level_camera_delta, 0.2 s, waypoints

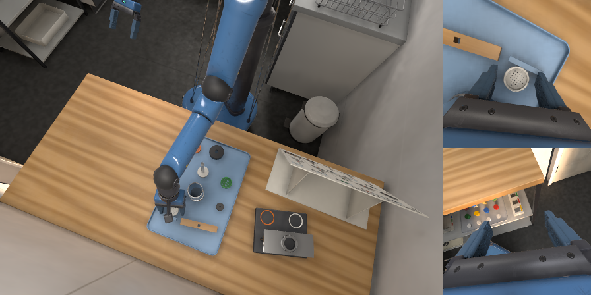R -374 774 779, -34 71 -62, -88 1 48, 94. L -132 884 49, -3 93 -37, -100 0 9, 68. Base. Camera 1761, 6 95 32, 100 -6 0

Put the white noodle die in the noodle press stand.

R500500500 L500502500500500500460 B500500500
